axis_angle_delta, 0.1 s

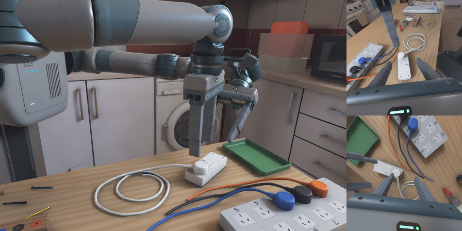R 717 -155 129, 0 0 -100, -18 -98 0, 73. L 734 -31 107, -29 -73 -61, -93 37 0, 89. Camera 791 -654 374, -26 91 -34, 96 29 2

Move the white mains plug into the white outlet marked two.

right position: 0.1 -1.4 1.3; rotation: 0.20 0.98 -0.09 0.4
left position: -0.2 0.7 1.5; rotation: -0.36 0.87 -0.34 0.3
